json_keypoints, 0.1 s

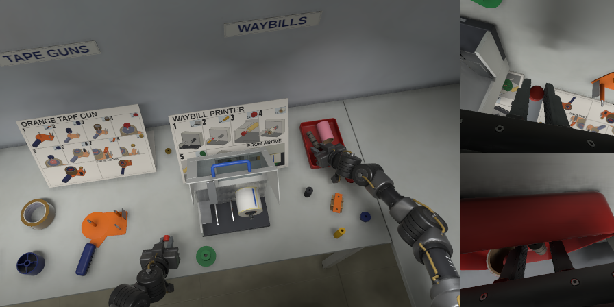R 743 -415 20, 74 1 -67, -1 100 0, 31. L 611 254 117, 64 -30 -71, 34 94 -9, 20. Camera 300 134 1293, 40 -16 -90, -40 -92 -2
{"right": {"points": [654.6, -416.2, 100.2, 743.8, -441.0, 19.7, 743.1, -389.7, 19.4]}, "left": {"points": [534.1, 289.7, 201.4, 617.8, 272.7, 114.8, 604.3, 235.3, 118.2]}}

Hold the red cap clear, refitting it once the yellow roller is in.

{"right": {"points": [653.8, -416.1, 104.1, 743.0, -440.9, 23.4, 742.2, -389.6, 23.2]}, "left": {"points": [534.1, 289.8, 201.4, 614.5, 263.6, 115.6, 607.6, 244.5, 117.4]}}
